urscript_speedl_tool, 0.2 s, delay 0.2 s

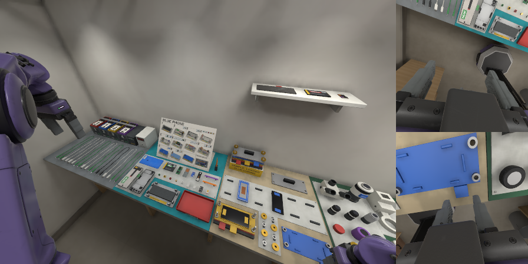R 515 706 89, 0 100 0, 94 0 -34, 40. L -479 297 390, 0 100 0, 98 0 -21, 94. Base. Camera 765, 0 60 80, 100 0 0

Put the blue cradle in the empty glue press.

speedl(in_tool([0.001, 0.004, 0.088, 0.00, 0.00, 0.00]), a=5) # right
rq_move(147) # right
speedl(in_tool([0.000, 0.000, 0.000, 0.00, 0.00, 0.00]), a=5) # left
rq_move(0) # left
set_base([0.000, 0.000, 0.00])
